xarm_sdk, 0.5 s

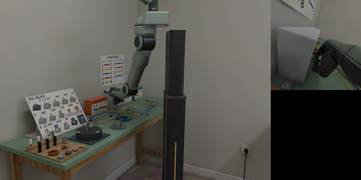R 319 -696 41, 13 -47 -87, -54 -77 34, 0, tips 19 43 128, 25 68 131, 8 54 76, -13 51 67. Base. Camera 131 1633 586, 1 -98 -18, -100 -1 0
arm.set_servo_cartesian([319.5, -695.6, 41.1, 158.7, -20.6, -26.9])
arm.set_gripper_position(0)
arm.move_thumb(19.3, 43.2, 128.1)
arm.move_index(24.7, 67.6, 131.2)
arm.move_middle(8.2, 53.6, 76.1)
arm.move_ring(-13.5, 51.2, 67.4)
base.move(0.0, 0.0, 0.0)

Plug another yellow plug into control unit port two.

arm.set_servo_cartesian([328.8, -700.6, 41.7, 158.6, -20.6, -26.7])
arm.move_thumb(26.5, 67.9, 113.3)
arm.move_index(29.9, 43.0, 114.1)
arm.move_middle(8.2, 53.6, 75.9)
arm.move_ring(-13.5, 51.3, 67.3)
base.move(0.1, 0.0, 0.0)
